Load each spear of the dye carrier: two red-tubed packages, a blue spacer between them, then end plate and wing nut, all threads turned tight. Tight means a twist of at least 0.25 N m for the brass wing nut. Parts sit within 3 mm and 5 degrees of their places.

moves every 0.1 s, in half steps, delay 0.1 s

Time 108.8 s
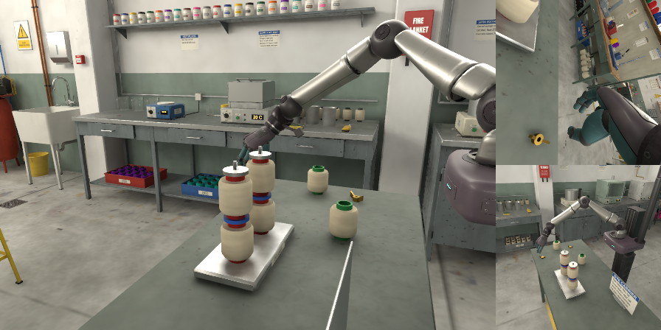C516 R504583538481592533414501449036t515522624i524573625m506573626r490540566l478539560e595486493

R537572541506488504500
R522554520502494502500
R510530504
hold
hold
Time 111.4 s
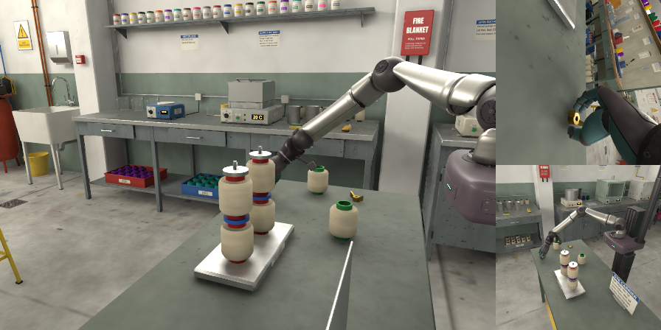C516 R513608545473590536420500441036t515522625i524573625m506573626r490540566l478539560e601506503

Rt500505500i500496500m500494500
Ri500496500m500494500
Rt499504500i500495500m500494500
Rt499499499i500495500m500499499
Ri500495500
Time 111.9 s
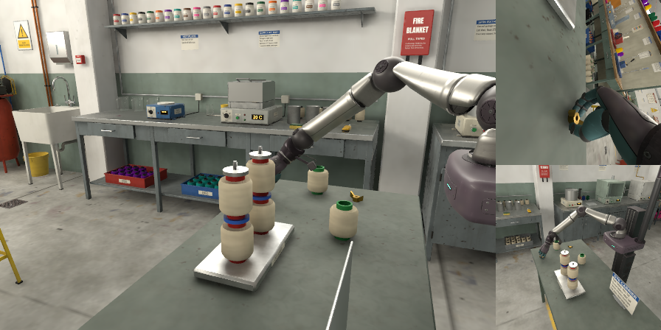C516 R513608545473590536420500441020t515529625i523565625m506563626r490540566l478539560e601506503

Ri500495500m500500499
Ri500495500
Rt501504499i500499499m500498499l501500499
Rt501513497i499496498m500495498r500500498l501501498
Rt502520495i499493497m500492497r500500497l501500497
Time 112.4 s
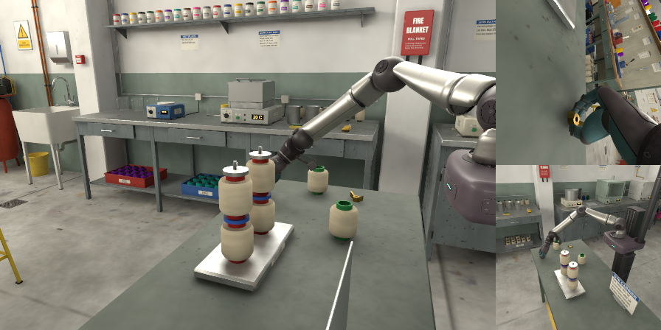C516 R513608545473590536419500441019t515527624i524560626m506562625r490540566l479539560e601506503

Rt501514497i499494498m500494498r500500497l501500497
Ri499493498m500493498r500500497
Rr500500497l500500497
Rr500500497
Rr500500497l500500498
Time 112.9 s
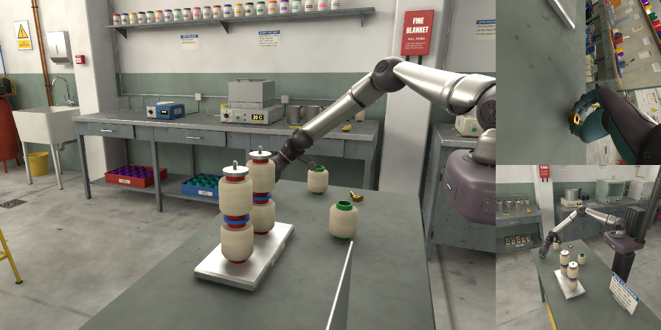C516 R513608545474590536419500441016t515530624i524560625m507561625r490540562l479539556e601506503

Rt502514496r500500497l500501498
hold
hold
R500494498m499494497r499501498l500501498
R500486498
R500468498
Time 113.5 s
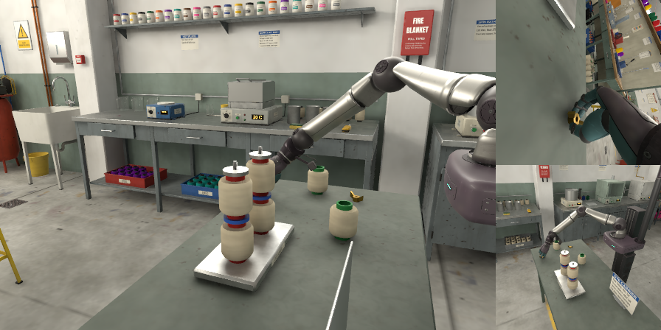C516 R513608545474590536419500441016t515529624i524560625m506561625r490540558l479540552e601506503

R500450492500498500500t501514496i499494498r500502499l500501499
R489434472
R477424444498494498500t501515495
R463416423498488498500t501517495i499493498m500493497r500501500
R458412409496482496500t502519494i499491497m500491496
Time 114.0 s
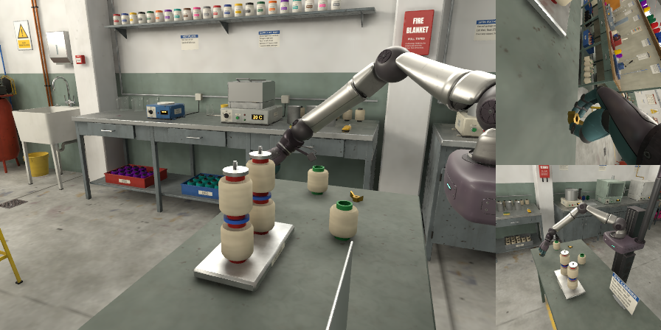C516 R511599541473590535420500440016t515530624i524560625m506561625r490542556l478542551e602498501

R456412403494476496500
R456412403494474494500t502520494i498490497m499489496e465436455
R456412401494472494500t502520493e463442453
R458412401494472494500e465446453
R460414399494470494500e469454457
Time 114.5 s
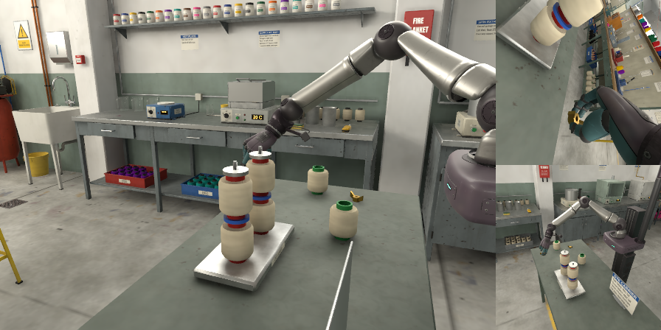C516 R501581522471592527431500428015t515530624i524560625m506561625r490543556l478542551e596483492

R462416399494470494500e469460457
R462418397494470494500
R464418395494470492500
R468420393494470492500
R472422391494472492500
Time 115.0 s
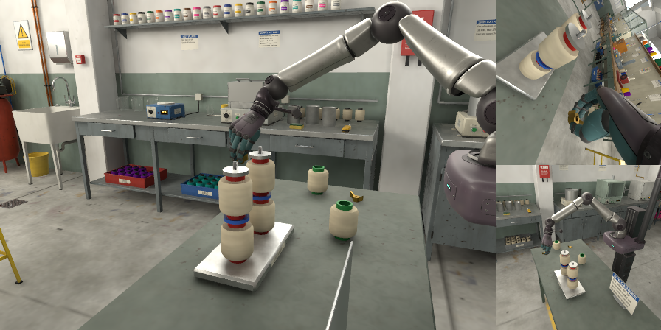C516 R493565502470594518447499415015t515531624i524560625m505561625r490543556l478542551e590474482

R480426386496472494500
R488430384496470494500
R498436378496470492500
R508442376496470492500
R514452372496472492500
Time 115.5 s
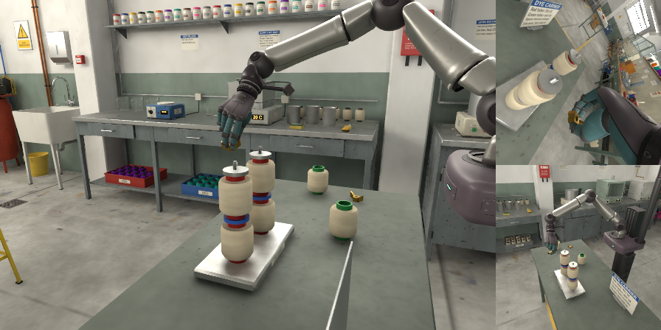C516 R488548475473596508468499405015t515531624i524560625m505561625r490543556l478542551e586467473

R518458372498472492500
R518466370498472492500
R514472368498472492500
R508482372498478494500
R500494380498484494500
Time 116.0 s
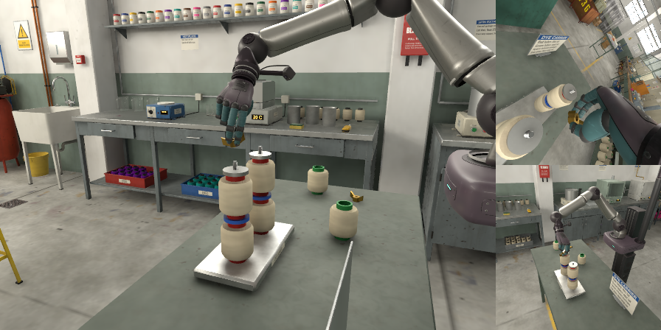C516 R491540447478598501488498401015t515531624i524560625m505561625r490543556l478542551e585461464

R498504404
R497510432
R499508464500498500500
hold
Rt501519494i498489496m500489495
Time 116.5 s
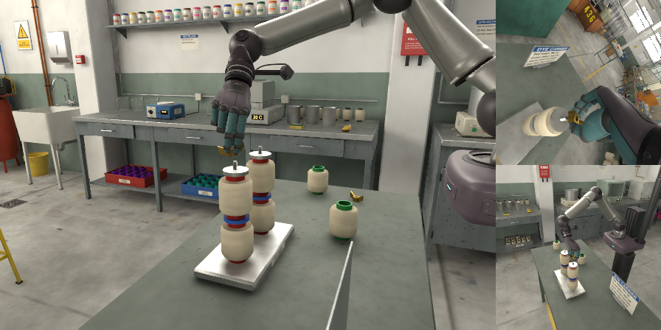C516 R490540428481598499495498400015t515531624i524560626m505561625r490543556l478542551e581460459

hold
hold
hold
hold
R504500504
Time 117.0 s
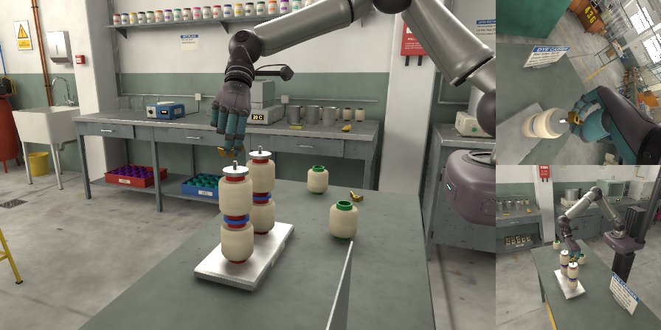C516 R490540428481598499496498400015t514530624i524559625m506561625r490543556l478542551e580460458

hold
hold
hold
hold
R504500502494500502500e500502504
R506504504490498504500
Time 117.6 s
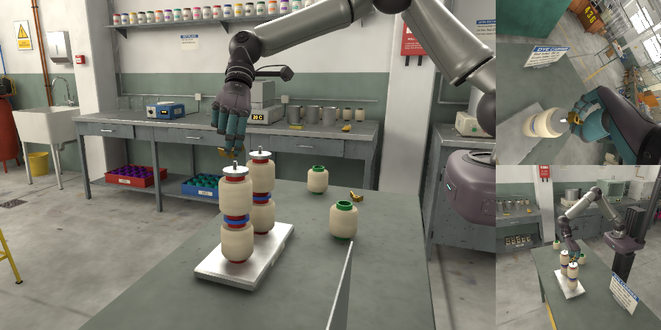C516 R490541428481598499496498400015t514530624i524559625m506561625r490543556l478542551e581460459

R506506506490498504500
R506508504
R504508502
R504510500
R504508500
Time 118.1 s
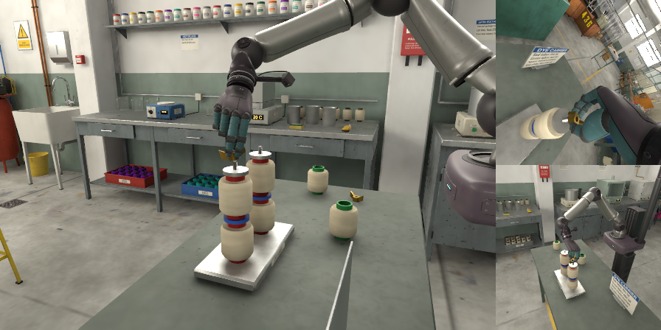C516 R491542428479598494497493400015t514530624i524559625m506561625r490543556l478542551e581461461

R506504500
R510502502500500508500
R512500502500500516500
R514500500500500526500
R512500498501500530500
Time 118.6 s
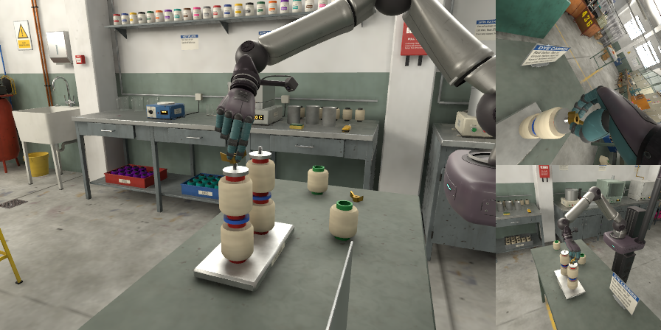C516 R491544428474596494497493400015t514530624i524559625m506561625r490543556l478542551e582460462

R512502498501500532500
R510504502501500530500
R508504502500500520500
R506504502
R504502500500500504500
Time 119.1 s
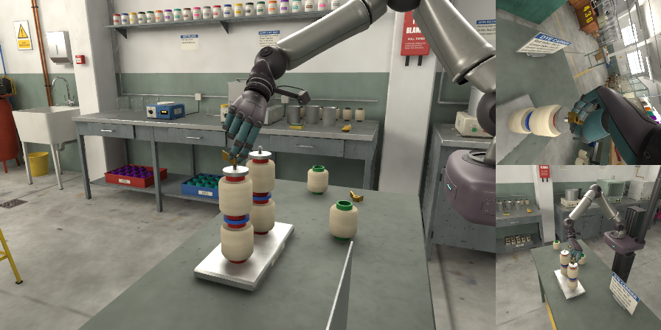C516 R492544428455589495499493400015t514530624i524559625m506561625r490543556l478542551e590458466

hold
Rt503521493
hold
hold
R502504502
R502508502
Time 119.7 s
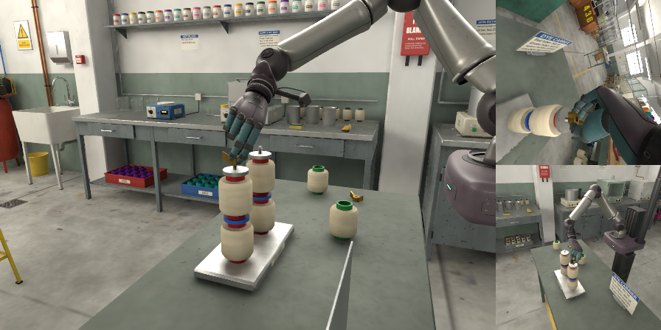C516 R492545428454589495499493400015t514530624i524559625m506561625r490543556l478542551e590458466

R502512500
R502510500
R504506500
hold
hold
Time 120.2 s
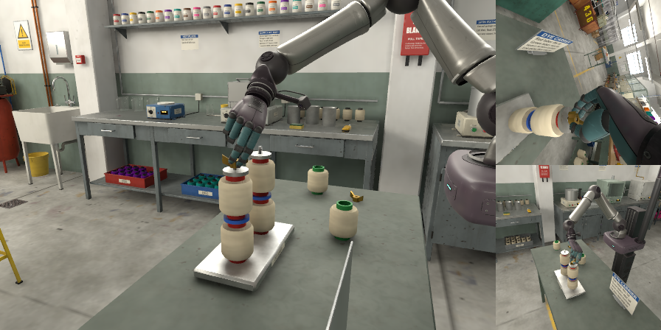C516 R492547428454589495499493400015t514530624i524559625m506561625r490543556l478542551e590459467

Rt502515495i499493497m500491496
Rt501505499i500498499m500497499
Rt500499500i500501500m500501500
Rt500497500i500503500m500503500
Rt500495500i500505500m500505500
Rt501484500i499513500m500514500r500499502l500498504
Rt501475500i500528500m500527499r500498506l500499503
Rt501471500i500532501m500533500r500499504l501498505
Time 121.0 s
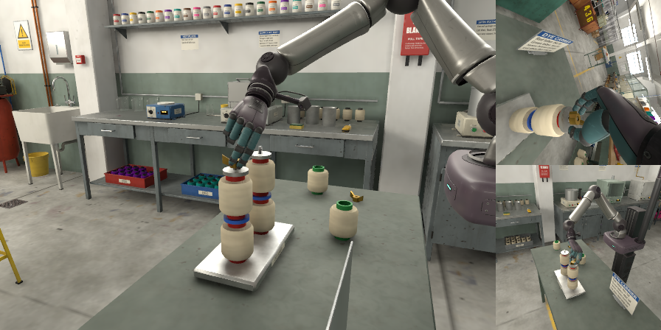C516 R492547428454589495499493400038t515519624i523570625m506573626r490542557l478541552e590459467

Rt501478500i500529499m500524501
Rt500484498m501516500r500500502l500500502
Ri500507498l500500502
Rr500500502
R502498496500500496500r500500502l500500502
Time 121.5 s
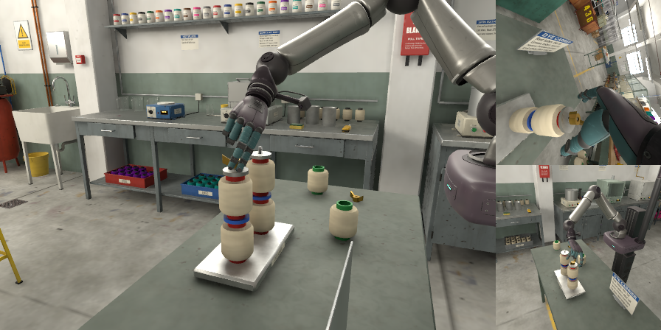C516 R492547428454589495499493400096t515489623i524605625m507605626r490541562l478539557e590459467

R504494486496500488500r500500502
R508490476494498476500r500500502l501500502
R511490464491498466500l501500501
R515490460491498460500r500499501
R515492460489498458500r500499501
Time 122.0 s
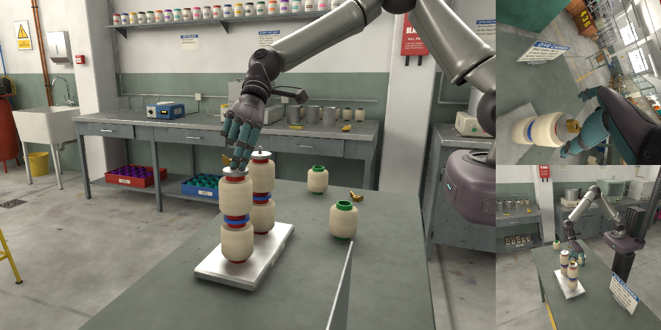C516 R494546424467594491498490401096t515488623i524606624m507606626r490541565l479539559e587459464

R515492462489498456500
R515494458489500456500
R509494452491500464500
R497496446494502478500
R479498446
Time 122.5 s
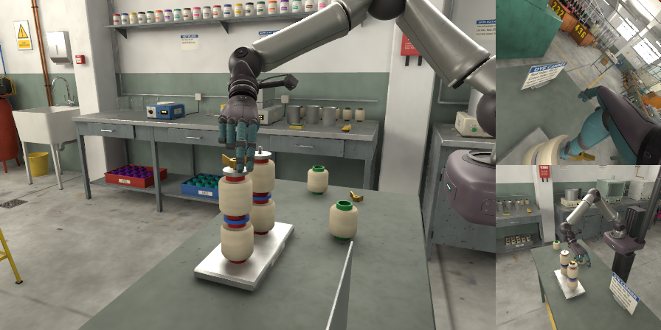C516 R497545415496599484495483402096t515486622i524606624m507606626r490540566l479539559e578463460

R463500457
R450500475t500503501
R444500497t499504501
R446498521
R459498541t496503501
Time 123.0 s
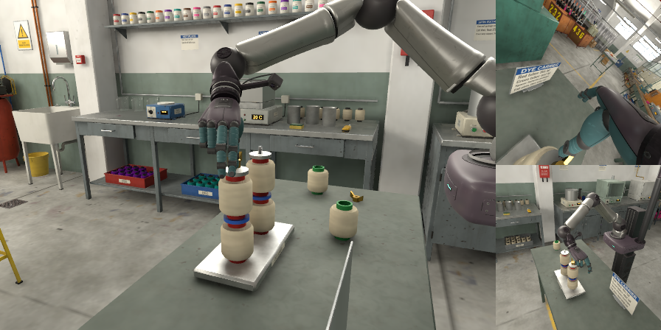C516 R488545408499598482494482402096t519488623i524606624m507606626r490540566l479539559e570468456

R477498556
R501498562t495499499
R525500558t496497498
R545498547t497494498
R556498525t499493498e536466513
